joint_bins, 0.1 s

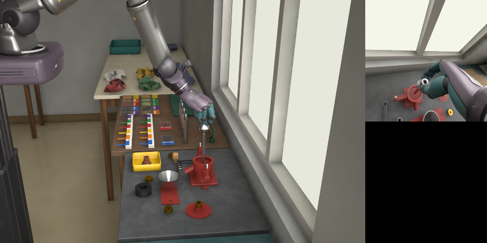R joints 11 65 18 97 43 -30 -13, 627 20 240, 17 23 -96, 81 -59 0, 14, tips 14 32 124, 24 61 125, 6 61 125, -10 43 55, -22 42 51. Torso joints 971. Base. Camera 423 -1215 751, 10 92 -38, 99 -10 0

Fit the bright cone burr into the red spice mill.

126 128 126 127 127 129 125 0 128 128 128 128 128 128 128 128 128 128 128 128 128 128 128 128 128 128 128
